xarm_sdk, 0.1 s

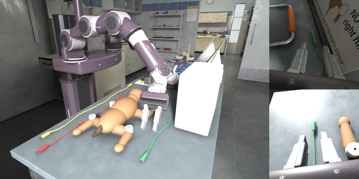R 597 -406 934, 12 -75 -65, -99 -15 -1, 30. L 602 92 920, 26 81 -53, 94 -33 -4, 30. Base. Camera 773 -854 1257, -43 83 -36, 89 46 0
right.set_servo_cartesian([596.7, -406.1, 934.5, -179.3, -49.3, -81.7])
right.set_gripper_position(268)
left.set_servo_cartesian([601.6, 92.4, 919.6, -175.3, -57.8, 66.7])
left.set_gripper_position(268)
base.move(0.0, 0.0, 0.0)

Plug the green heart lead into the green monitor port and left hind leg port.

right.set_servo_cartesian([601.0, -408.4, 929.1, -179.0, -49.7, -82.5])
left.set_servo_cartesian([602.8, 94.4, 915.5, -179.5, -54.8, 73.4])
base.move(-0.1, 0.0, 0.0)
